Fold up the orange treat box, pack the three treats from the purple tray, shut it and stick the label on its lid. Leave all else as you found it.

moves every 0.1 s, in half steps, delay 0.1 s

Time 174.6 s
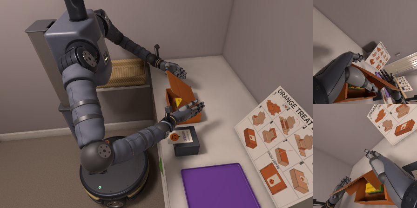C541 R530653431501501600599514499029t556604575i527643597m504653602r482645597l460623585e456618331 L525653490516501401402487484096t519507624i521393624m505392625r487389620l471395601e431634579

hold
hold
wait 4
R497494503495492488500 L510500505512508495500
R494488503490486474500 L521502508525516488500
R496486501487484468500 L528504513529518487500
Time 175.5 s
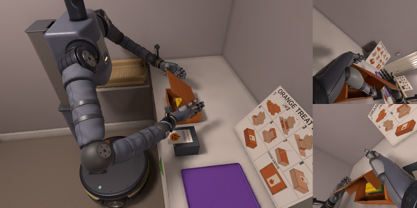C541 R529653431499503600599510501029t556604575i527643597m504653602r482645597l460623585e456617331 L526653490514504401402489485096t516512623i521394624m505393625r488393622l472395602e433632580

R494486503487484468500 L525506512529520487500
R494484503487484468500 L522504512529520487500
R491484502487484468500 L522502512529518487500
R491484502486482470500 L522502510530518486500
R493486504486482470500 L524504511530520486500
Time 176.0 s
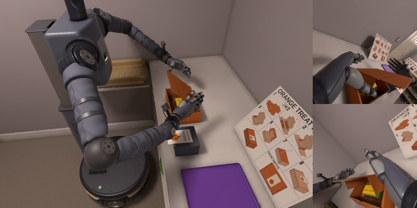C541 R527649431487517598597481516029t556604575i527643597m504653602r482645597l460623585e460614330 L532655494499530405400503502096t516512623i521394624m505393625r488393622l472395602e449617585

R493486504487484468500 L524504511529520487500
R493484504489484470500 L524502508529520487500
R491486505489484470500 L522502507529520487500
R491488508487484468500 L521502508529518487500
R491490514487484468500 L522504510530518486500e532468490
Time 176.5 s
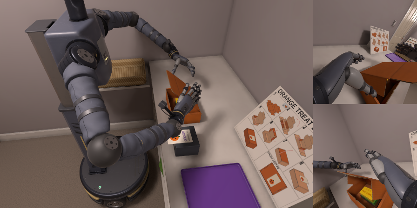C541 R525646432479534592584458534029t556604575i527643597m504653602r482645597l460623585e463610330 L538657497487555418403512523096t516512623i521394624m505393625r488393622l472395602e461604584

R492494518487484468500 L522504507530520486500e532470487
R490498522486484470500 L522504507529520487500e535468485
R489500526486484470500 L522504507529520487500e533468483
R490502531489484470500 L521504508529518487500e531468483
R489504532489484470500 L521504508528518486500e533464480
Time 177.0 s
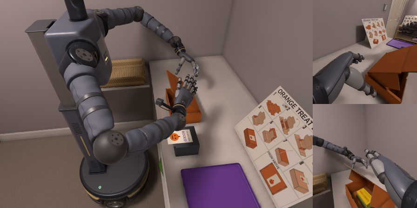C541 R522645437478551583562441552029t556604575i527643597m504653602r482645597l460623585e468609332 L543660500482577439411514544096t516512623i521394624m505393625r488393622l472395602e470596581

R489504532487484468500 L520506507528520486500e532468479
R489504532487484468500 L520506504529520487500e532474476
R489504532486484470500 L521506497528520486500
R489506532486484470500 L519508485525522486500
R489504532487484468500 L518510473520526487500
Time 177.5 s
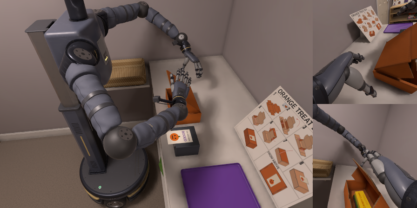C541 R519647446484566573534434567029t556604575i527643597m504653602r482645597l460623585e474609336 L549662502485592465423511562096t516512623i521394624m505393625r488393622l472395602e479588575

R487504533489484470500 L519514461519528488500
R489504532489484470500 L519516447515530489500
R489506532486484470500 L520518436512532489500
R487506533486484470500 L517518430510532488500
R487508531489484470500 L518518427510534488500
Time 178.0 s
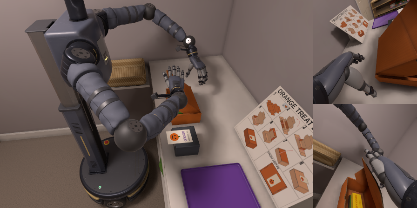C541 R517649453493577564506436577029t556604575i527643597m504653602r482645597l460623585e482606341 L554666493488598482441507580096t516512623i521394624m505393625r488393622l472395602e490589562

R492522524493488477500 L516518426509534489500
R497538514494492484500 L516520426509534489500
R494546505498496480500 L518520427510534488500
R492548500501500472500 L516522431509532489500
R487548498503500468500 L504538448507522493500
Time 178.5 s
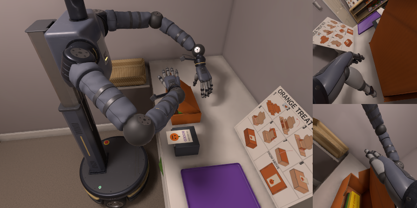C541 R515657460507582557482445582029t556604575i527643597m504653602r482645597l460623585e486608345 L560672472496600496473503596096t516512623i521394624m505393625r488393622l472395602e500595542

R487546498504500466500 L492552467504514496500
R489546499506500468500 L482548486
R489546499504500469500 L479532495
R489546499504500469500 L486516499
R489540499506500468500
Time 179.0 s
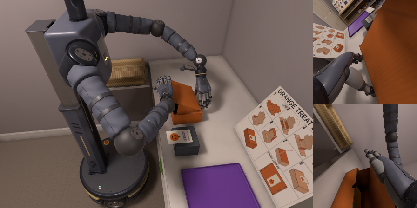C541 R512669459531575559466451580029t556604575i527643597m504653602r482645597l460623585e477619343 L558682463499600500485500599096t515512623i521394624m505393625r488393622l472395602e501602532

R497526500506500468500 Li501501501
R506512500504500469500
R510504502503500470500
R511502503503500470500 L496502501i502502501
R513500505506498471500 Lt501499500
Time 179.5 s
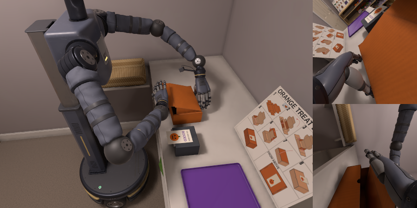C541 R513674459551560561453460579029t556604575i527643597m504653602r482645597l460623585e468629344 L557683463499600500485500599096t515513623i520394624m505393625r488393622l472395602e501602533

R515498505506498471500
R517496504504500472500
R520494504503500470500 L497502500500502500500t501500500
R527498505504498469500 Li503501500
R535502506504498469500 Lt501501500
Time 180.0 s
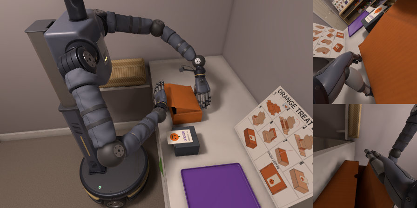C541 R516673459566542562444473578029t556604575i527643597m504653602r482645597l460623585e460637346 L558683463499600500485500599096t515511623i520395624m505393625r488393622l472395602e501602533

R546502506504498475500 Li504499500
R558500507504496483500 L489502491
R566498510 Lt504499500i506496499
R572498510 Li508496499
R560498510501494507500m501500500 Lt505498501i508496499
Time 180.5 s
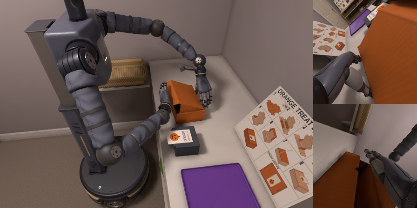C541 R526672460574527562441483579029t556604575i527643597m504653602r482645597l460623585e458643351 L559683464499600499483500599096t513513622i517396625m504393625r488393622l472395602e501602533

R545498508501494513500t500500499 Lt503498500i508495498
R527498505 Lt503498501
Rt499500500 Lt502497500i506496498
Lt501498501i505495498
Lt500498500i504495498
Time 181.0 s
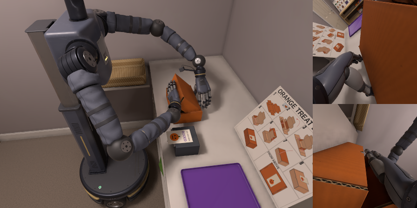C541 R535672461572530563440481578029t555604574i527643597m504653602r482645597l460623585e466642355 L558683464500600500484500599096t518510623i523396625m504393625r488393622l472395602e501602533

Lt499499500i504494498
Rt501500500 Lt499498500i503494498
Lt499501500
Lt498503500i502495498
Lt499504500i502495498
Lt499503500
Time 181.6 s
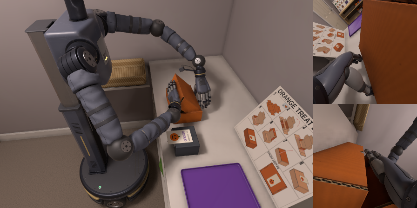C541 R535672461572530563440481578029t556604574i527643597m504653602r482645597l460623585e466642355 L558683464500600500484500599096t516509623i522394624m504393625r488393622l472395602e501602533

hold
Li502495498
R491494502501498510500
R466484498500498524500 Li502496498
R445472496498496534500
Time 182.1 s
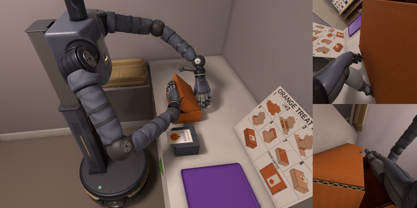C541 R533671461570534563441478578029t556604574i527643597m504653602r482645597l460623585e466641354 L557683464499600500485500599096t515512623i522391623m504393625r488393622l472395602e501602533

R435468494497498538500 Li501499499
R439466496497498538500 Li501500500
R451464496497498535500 Li500503501
R465460497497498535500 Li499505502
R473458497498500537500 Li499507502
